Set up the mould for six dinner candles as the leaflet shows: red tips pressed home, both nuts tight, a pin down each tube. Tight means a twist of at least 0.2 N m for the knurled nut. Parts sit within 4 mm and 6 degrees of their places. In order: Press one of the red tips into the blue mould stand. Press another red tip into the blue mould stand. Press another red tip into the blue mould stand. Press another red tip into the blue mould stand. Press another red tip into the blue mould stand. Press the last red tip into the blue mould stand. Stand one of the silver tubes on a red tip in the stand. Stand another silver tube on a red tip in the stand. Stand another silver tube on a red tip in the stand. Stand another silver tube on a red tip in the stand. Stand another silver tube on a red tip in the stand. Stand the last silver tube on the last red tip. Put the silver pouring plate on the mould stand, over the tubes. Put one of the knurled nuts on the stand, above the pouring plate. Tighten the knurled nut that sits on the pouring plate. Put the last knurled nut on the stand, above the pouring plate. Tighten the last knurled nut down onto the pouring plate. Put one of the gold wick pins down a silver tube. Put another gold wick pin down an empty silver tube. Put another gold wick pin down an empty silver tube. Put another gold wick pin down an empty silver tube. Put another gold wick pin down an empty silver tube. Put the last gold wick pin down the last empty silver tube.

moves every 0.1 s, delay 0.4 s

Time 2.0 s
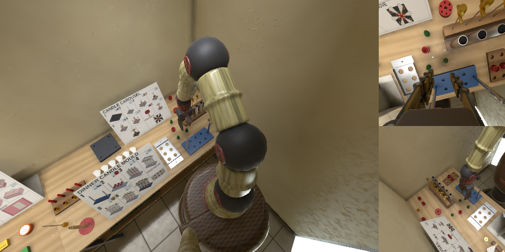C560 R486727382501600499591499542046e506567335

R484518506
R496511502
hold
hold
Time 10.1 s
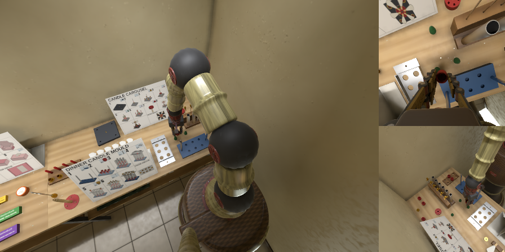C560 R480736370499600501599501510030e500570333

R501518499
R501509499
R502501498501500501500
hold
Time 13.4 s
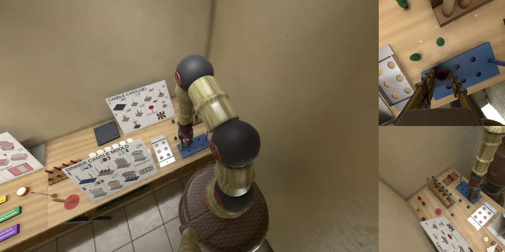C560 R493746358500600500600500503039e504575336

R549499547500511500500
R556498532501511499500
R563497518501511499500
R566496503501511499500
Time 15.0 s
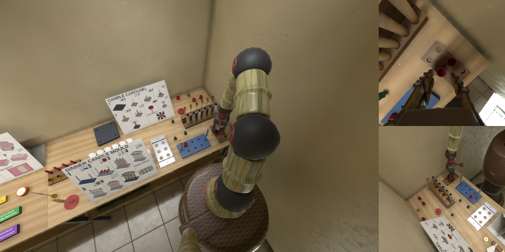C560 R550747380500600500594500465046e545579345

R498498499
hold
hold
hold
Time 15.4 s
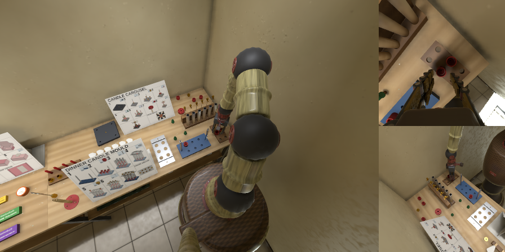C560 R550747381500600500594500465046e545579346

R500505500
R501512502500500500494
R501516501
R500514500501500500470
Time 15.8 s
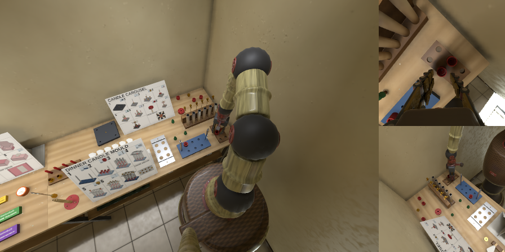C560 R549747381500600500594500465046e545579346

R499508499
R499502498
hold
hold
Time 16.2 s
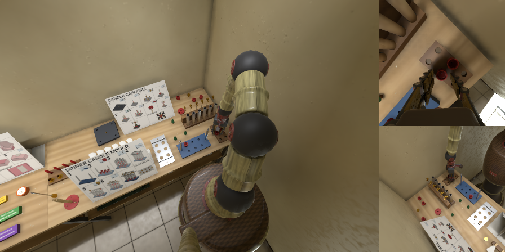C560 R550753382500600500594500465044e545584349

hold
hold
hold
R500491499
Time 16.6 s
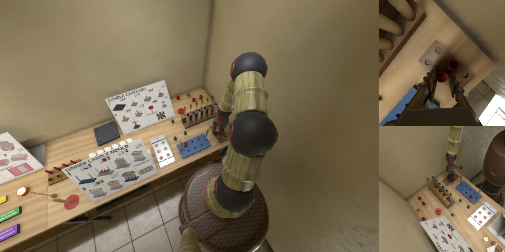C560 R550754382500600500594500465030e545585349

R498482499500498500500
R488473500500490500500
R476471501500480500500
R463473502500469500500
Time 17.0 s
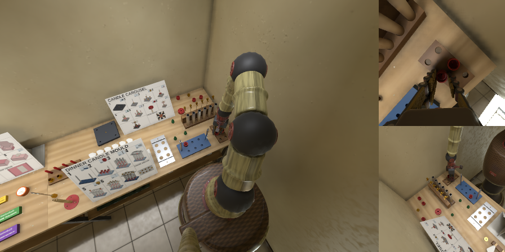C560 R550754381500600500594500465030e545585349

R454478500499461500500
R453484491499457500500
R456489482500457500500
R460495470500457501500
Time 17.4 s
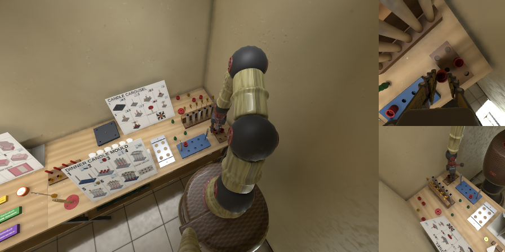C560 R540742383500600501600500492030e538575344

R465501463500459501500
R477511471500471501500
R488521484499485501500
R497524494499495501500
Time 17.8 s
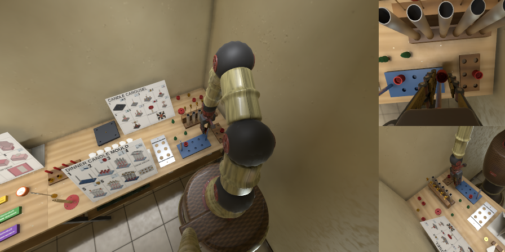C560 R524738378501600500589499545030e529571340

R500520499
R501510499
hold
hold
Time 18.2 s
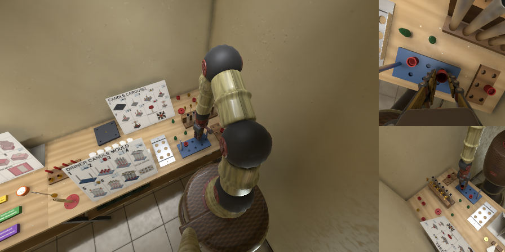C560 R516744369500600500567500574030e521573340

hold
R501501500
R501504501
R501506501
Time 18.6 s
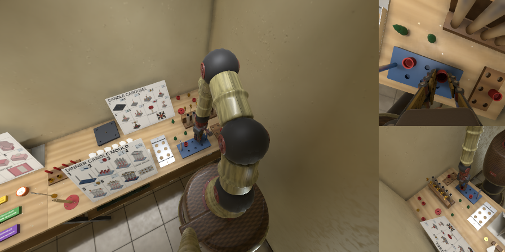C560 R516748368500600500567500574030e521577342

R501507500
R500507498
R500508498
R500508498
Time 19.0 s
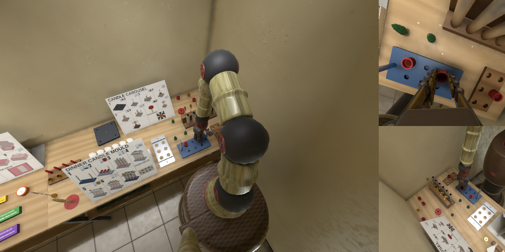C560 R516749369500600500567500574030e521578343

R500507498
hold
hold
R500503499499499500515
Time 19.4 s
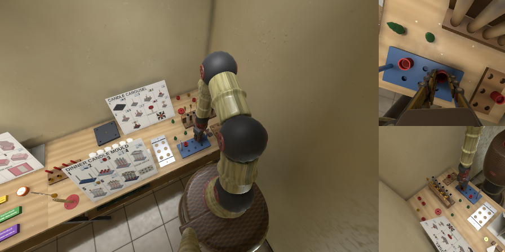C560 R516752369500600501567500574030e520581345

R500500499499499500509
hold
R500500498500500500500
hold
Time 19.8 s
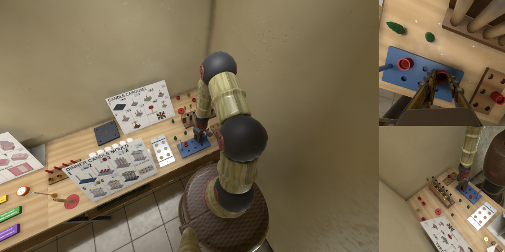C560 R516752370500600501567500574030e520581346

R500496498
R500489499
R501481501500500500507
R505472507500502500500
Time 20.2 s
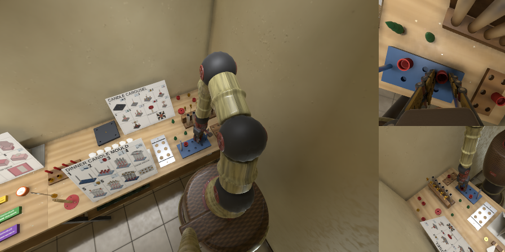C560 R516752368500600500567500574039e521581344

R510469516500504500500
R519478534500509500500
R530491548500513500500
R543498549499516500500
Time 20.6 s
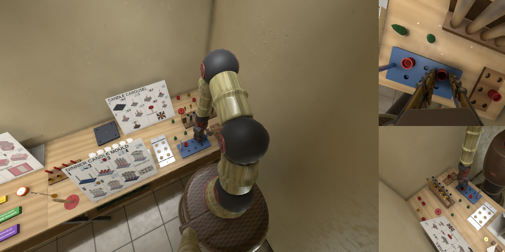C560 R517746370500600500568500574039e522576341

R553499538500518500500
R560497514501518500500
R563498493501516499500
R558501483501514499500
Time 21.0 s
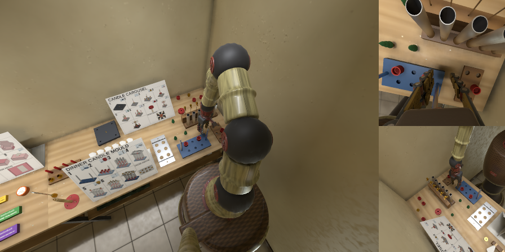C560 R528740387500600500579501561046e531575345

R547507483500511499500
R527514489500507499500
R508517496
R499511498
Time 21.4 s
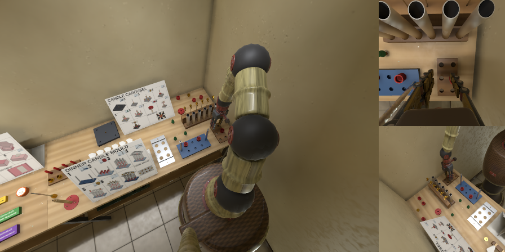C560 R553741388499600500591501541046e547576344

hold
hold
R500498497
hold
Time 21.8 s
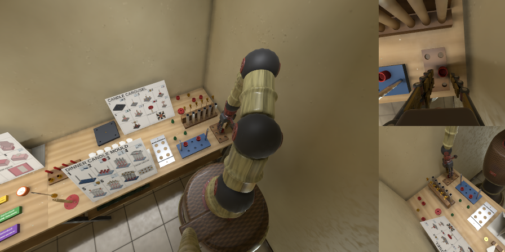C560 R559747386499600500594501535046e551581346

hold
R501505500
R503512501500500500494
R502516500
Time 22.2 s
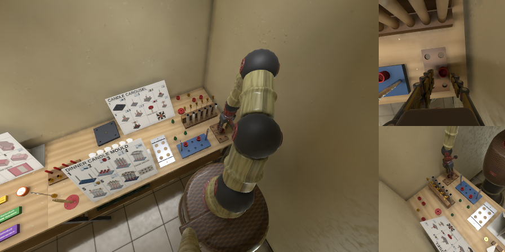C560 R560747386500600500594500535046e551581346

R501514499500500500470
R499508498
R499503498
hold
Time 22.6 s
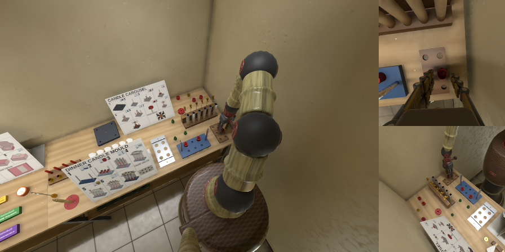C560 R560750386499600500594501535046e552583348

hold
hold
hold
hold
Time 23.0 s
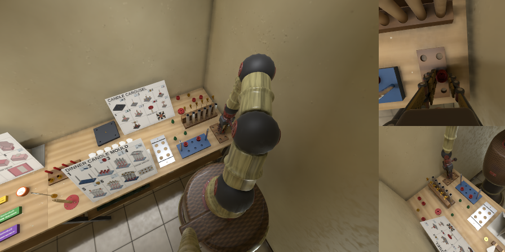C560 R560754386500600500594501535031e553587349

R500490499
R499480497
R493469487501498500500
R486465474500495500500
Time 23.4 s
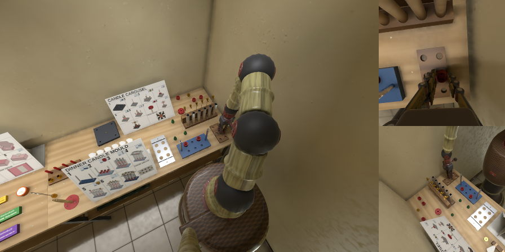C560 R560754386499600500594501535030e553587350

R477469458500492499500
R470478447499490500500
R464485444499489500500
R460487447499489500500
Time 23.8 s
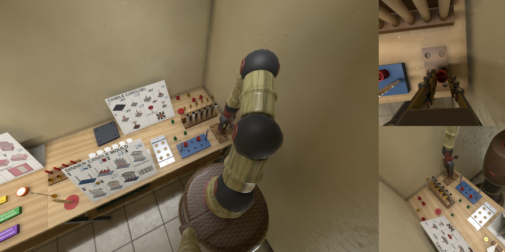C560 R557743381500600501593500538030e550577342

R452491454499488501500
R445495462499488501500
R439499472499488501500
R434503482499488501500
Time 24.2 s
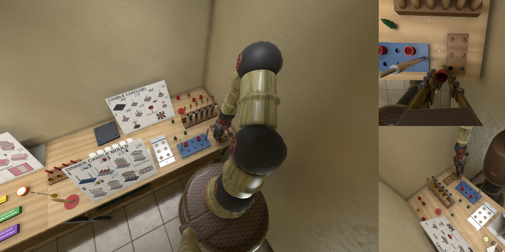C560 R543736360501600501586499551030e540566333

R432505489499489501500
R435508492499490501500
R452515494500492501500
R471523496500495501500
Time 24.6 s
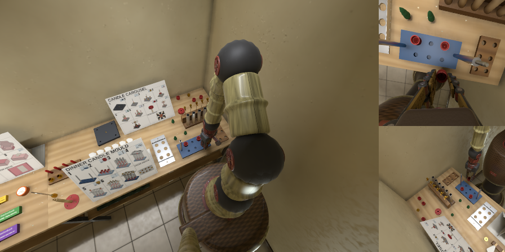C560 R522735349501600501577499564030e528563330

R488524499
R497520500
R501511500
R501503500
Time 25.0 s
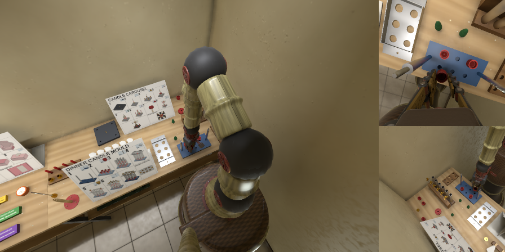C560 R501741346501600500568499574030e509567329

hold
hold
hold
hold
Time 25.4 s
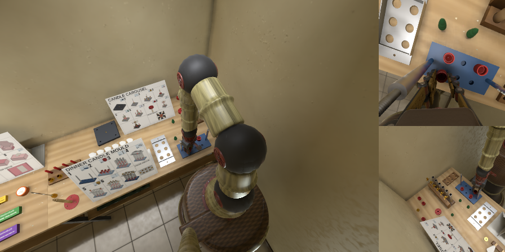C560 R498748346500600500567500574030e504575333

hold
R502499500
hold
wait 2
R502501500
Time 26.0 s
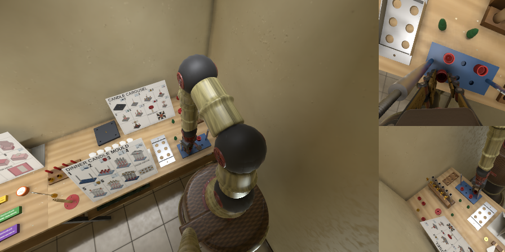C560 R498748346500600500567500574030e504575333

R502504501
R502507501
R502507500
R501507500
R501508500
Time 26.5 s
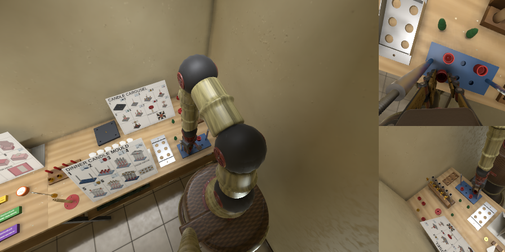C560 R498748346500600500567500574030e504576334

R501508500
R501507500
hold
hold
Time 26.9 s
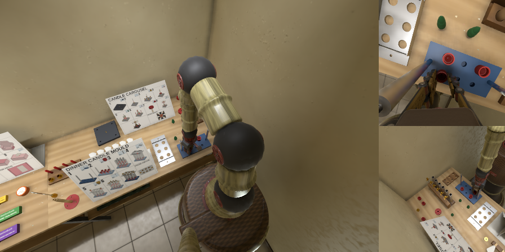C560 R498751347500600500567500574030e504578336

R502503500500500500515
R502501500500500500509
R502500500
hold
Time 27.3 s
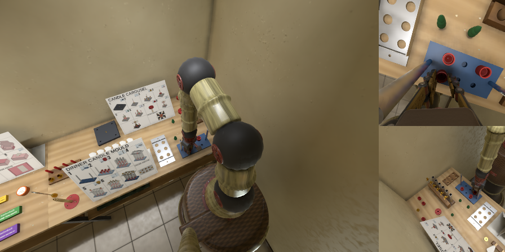C560 R498752347500600500567500574030e503579337

hold
hold
hold
R501496499
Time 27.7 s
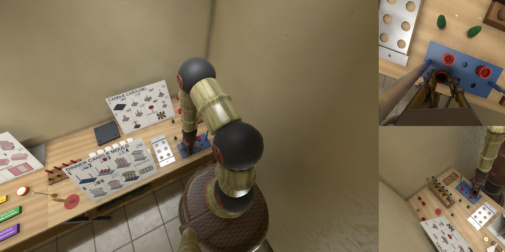C560 R499752347500600500567500574031e504579336

R500490499
R500481499500500500507
R501467500
R501454500
